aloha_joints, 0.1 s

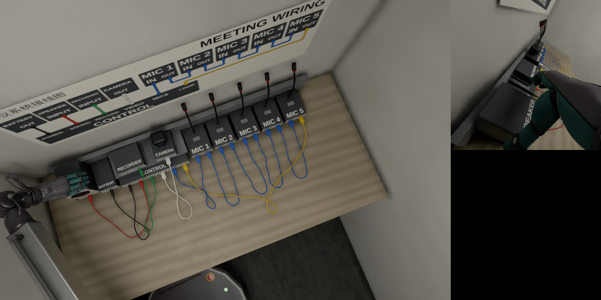R joints -15 87 297 -38 -91 115, 844 89 192, 20 -2 -98, -9 -100 0, 93, tips 15 -24 115, 21 119 109, 4 120 113, -12 121 110, -29 115 87. Torso joints 699. Base. Camera 497 -411 1404, 17 -7 -98, -42 -91 0
[-0.266, 1.527, 0.297, -0.671, -1.594, 2.001, 1.00, 0.015, -0.024, 0.115, 0.021, 0.119, 0.109, 0.004, 0.120, 0.113, -0.012, 0.121, 0.110, -0.029, 0.115, 0.087, 0.699, 0.000, 0.000, 0.000]

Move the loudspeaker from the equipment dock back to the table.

[-0.265, 1.523, 0.301, -0.671, -1.591, 2.002, 1.00, 0.015, -0.025, 0.114, 0.021, 0.119, 0.110, 0.004, 0.120, 0.113, -0.012, 0.121, 0.110, -0.029, 0.115, 0.087, 0.699, 0.000, 0.000, 0.000]
